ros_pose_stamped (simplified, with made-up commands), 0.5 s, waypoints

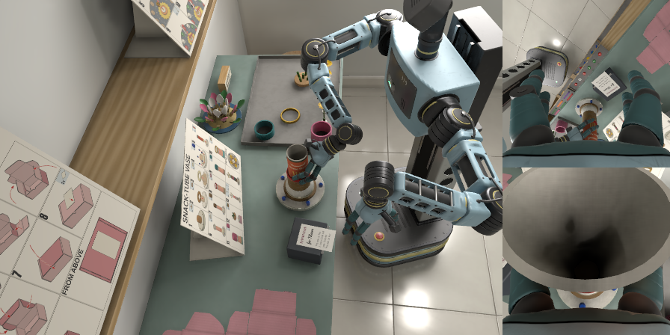R 494 97 144, 81 -3 -59, -4 -100 0, 69, tips 18 -43 131, 19 43 131, -19 46 131, -19 -46 131. L 369 430 297, 0 0 -100, 96 28 0, 112, tips 19 66 131, 19 -66 131, -19 -66 131, -19 66 131. Base. Camera 643 913 1362, 0 -58 -81, -97 20 -14
right_pose: {position: {x: 0.4936, y: 0.0967, z: 0.1441}, orientation: {x: 0.890, y: -0.017, z: 0.455, w: 0.008}}
right_gripper: {position: 0.0690}
right_thumb: {thumb_x: 0.0185, thumb_y: -0.0425, thumb_z: 0.1310}
right_index: {index_x: 0.0186, index_y: 0.0427, index_z: 0.1311}
right_middle: {middle_x: -0.0186, middle_y: 0.0459, middle_z: 0.1310}
right_ring: {ring_x: -0.0186, ring_y: -0.0464, ring_z: 0.1311}
left_pose: {position: {x: 0.3686, y: 0.4296, z: 0.2966}, orientation: {x: -0.602, y: -0.799, z: 0.001, w: 0.001}}
left_gripper: {position: 0.1117}
left_thumb: {thumb_x: 0.0186, thumb_y: 0.0661, thumb_z: 0.1310}
left_index: {index_x: 0.0186, index_y: -0.0661, index_z: 0.1310}
left_middle: {middle_x: -0.0186, middle_y: -0.0661, middle_z: 0.1310}
left_ring: {ring_x: -0.0186, ring_y: 0.0661, ring_z: 0.1310}
base: {forward: 0.0000, left: 0.0000, turn_left: 0.000}

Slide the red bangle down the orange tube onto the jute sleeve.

right_pose: {position: {x: 0.4930, y: 0.0966, z: 0.1438}, orientation: {x: 0.890, y: -0.016, z: 0.455, w: 0.008}}
right_gripper: {position: 0.1114}
right_thumb: {thumb_x: 0.0185, thumb_y: -0.0640, thumb_z: 0.1312}
right_index: {index_x: 0.0186, index_y: 0.0645, index_z: 0.1311}
right_middle: {middle_x: -0.0186, middle_y: 0.0342, middle_z: 0.1385}
right_ring: {ring_x: -0.0186, ring_y: -0.0331, ring_z: 0.1387}
left_pose: {position: {x: 0.3684, y: 0.4296, z: 0.2968}, orientation: {x: -0.602, y: -0.799, z: 0.000, w: 0.001}}
base: {forward: 0.0000, left: 0.0002, turn_left: 0.000}
